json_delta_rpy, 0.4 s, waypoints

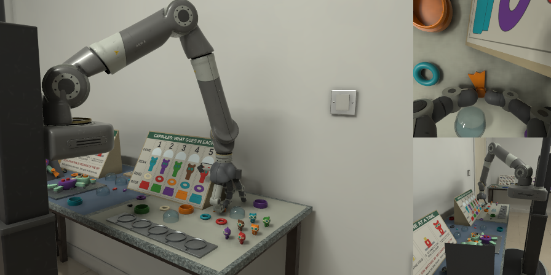R 512 -208 12, 3 1 -100, 97 23 3, 9, tips 0 -19 158, 30 116 164, 0 14 160, -30 113 166. Base. Camera -376 -929 441, 73 67 -15, 67 -74 1

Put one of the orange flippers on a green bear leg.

{"arm": {"position": {"x": -0.4, "y": 0.4, "z": 17.8}, "grip": 0.00, "thumb": {"thumb_x": 0.0, "thumb_y": 1.4, "thumb_z": -0.6}, "index": {"index_x": 0.0, "index_y": -6.0, "index_z": 4.0}, "middle": {"middle_x": 0.0, "middle_y": -2.7, "middle_z": -0.6}, "ring": {"ring_x": 0.0, "ring_y": -2.4, "ring_z": 1.7}}}
